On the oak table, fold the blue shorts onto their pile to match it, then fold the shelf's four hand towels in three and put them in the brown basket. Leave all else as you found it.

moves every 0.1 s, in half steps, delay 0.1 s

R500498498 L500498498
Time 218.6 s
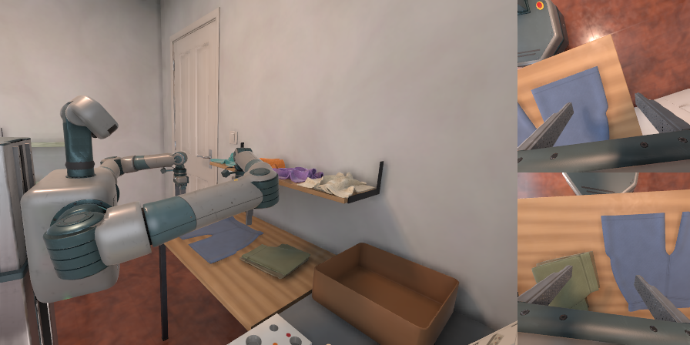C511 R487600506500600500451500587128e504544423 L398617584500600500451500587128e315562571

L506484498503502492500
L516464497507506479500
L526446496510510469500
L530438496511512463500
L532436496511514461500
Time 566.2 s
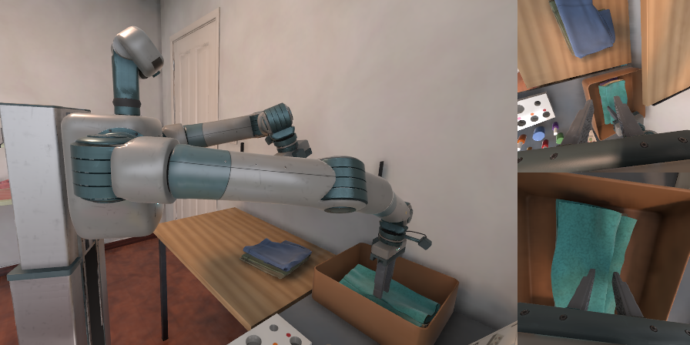C511 R602626424499600504423502436036e540528370 L541557439540590515570459558043e503499513

R498508500498500502500
hold
hold
hold
hold
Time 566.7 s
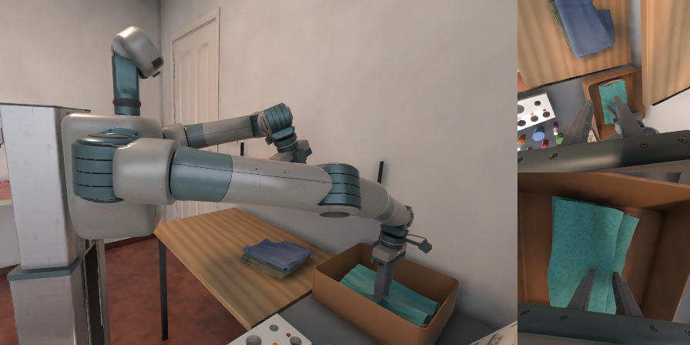C511 R602628424497600503423500437036e539531374 L541557439540590515570459558043e503499513

R496502500
R496508500
R496514500
R496516500
R496512500
hold
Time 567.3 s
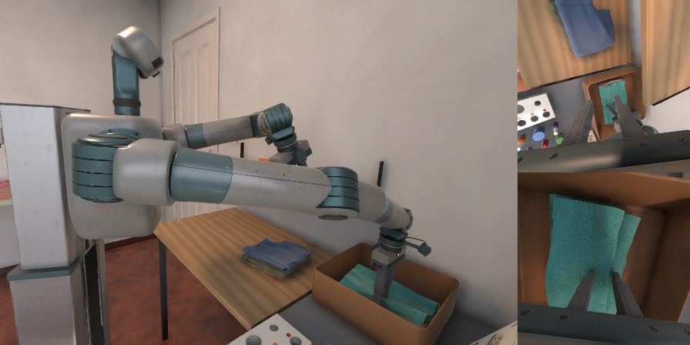C511 R602631424497600503423500437036e539533375 L541557440540590515570459558043e503499513

R496498500
hold
R498498498
R498500498
hold
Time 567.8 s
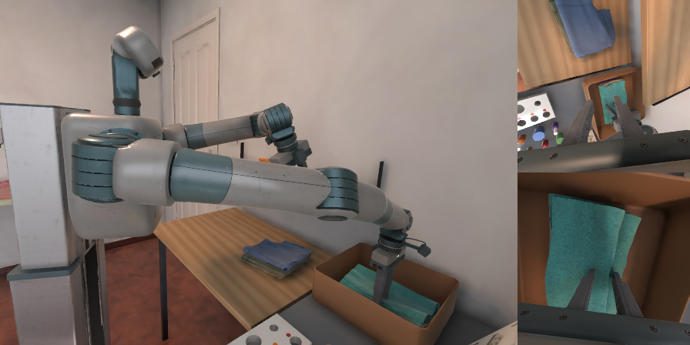C511 R602631424498600503423500437036e539533375 L541557440540590515570459558043e503499513

R496500500
R496500500500500500496
R494500498
R494500498500500500496
R494500496500500500495
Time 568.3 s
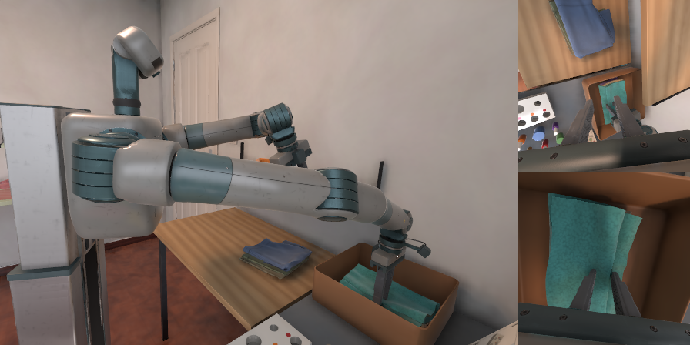C511 R602631424498600503423500437030e539534375 L541557440540590515570459558043e503499513

R494500496
R494500496500500500496
R494500496
R494500496500500500496
R494500496
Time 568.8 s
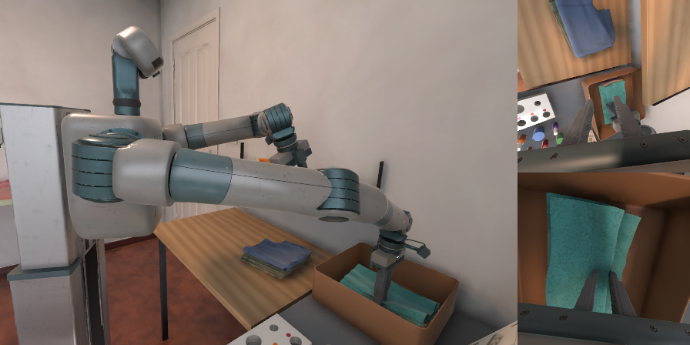C511 R601632424498600503423500436019e539533373 L541557440540590515570459558043e503499513

R494500496500500500496
R494500496
R494498496498500500496
R494500496
R494500496498500500497
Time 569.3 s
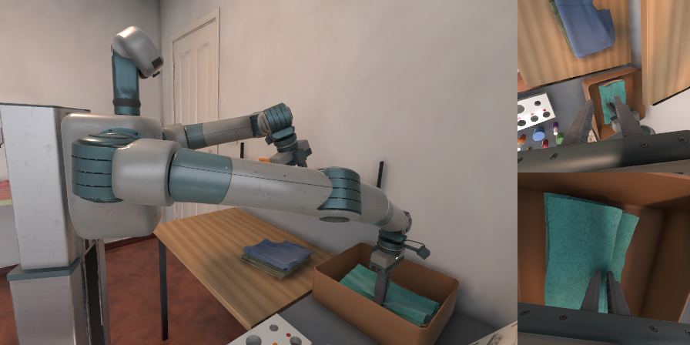C511 R601632423498600503423500436012e539533372 L541557440540590515570459558043e503499513

R494502496500500500500
R492500497500500500497
hold
R494502498500500500497
hold
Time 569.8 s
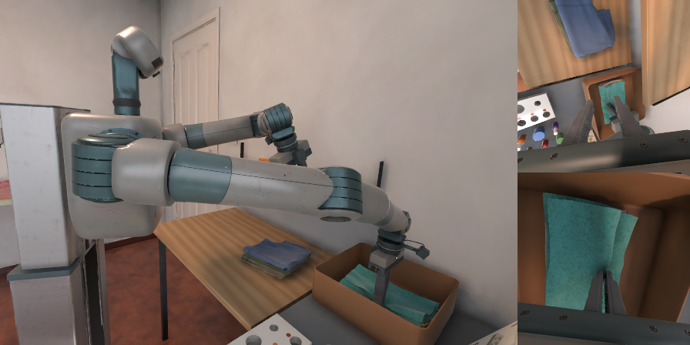C511 R600632423498600503423500437004e539532371 L541557440540590515570459558043e503499513

R496502498
R496500498
hold
R496500498498500500505
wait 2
R496502498500500500500
hold
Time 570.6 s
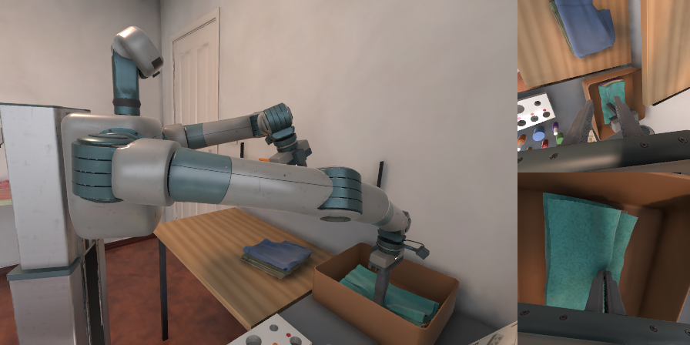C511 R600632423498600502423500437004e539532371 L541557440540590515570459558043e503499513

hold
R496494498502500500500
R494490498502500498500
R494484498504500496500
R494484498504500494500
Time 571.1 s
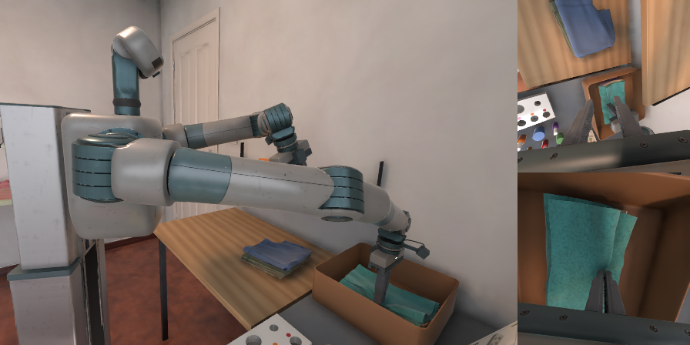C511 R600631423499600504423501437004e540532370 L541557440540590515570459558043e503499513

R494482498506500494500
R494484498508500493500
R494484496507500491500
R492486495509500491500
R491486493509500489500
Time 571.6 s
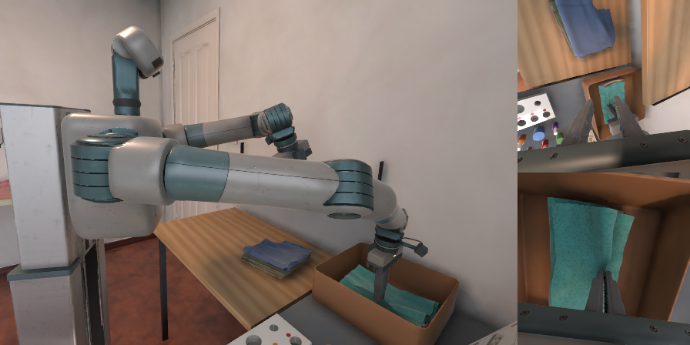C511 R599628422504600508423508437004e540527363 L541557439540590515570459558043e503499513

R489488493509500489500
R487492493509500489500
R488494495509500489500
R490494495509500489500
R487496493509500489500
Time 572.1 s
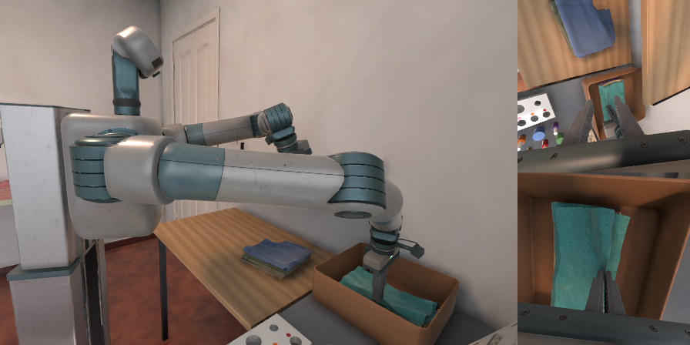C511 R598627421512598514424518438004e540523353 L541557439540590515570459558043e503499513

R487496493509500489500e496490468 Le500504502
R487496493509500491500e496488472
R492496495508500493500e497492480
Re500500494
hold
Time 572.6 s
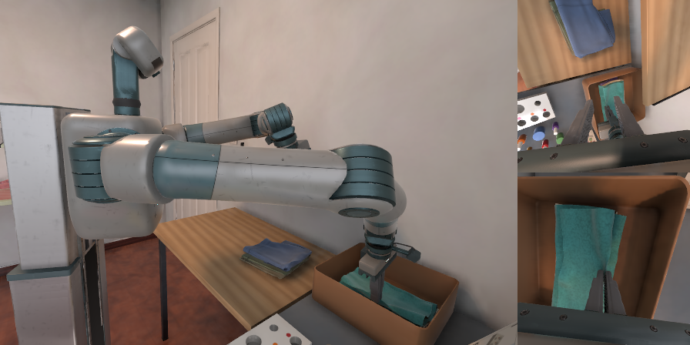C511 R596626419518596520425527439004e539520346 L541557439540590515570459558043e503499513

hold
R496496502
hold
R494498500500498498500
R492498497502498496500
R492498495502498494510
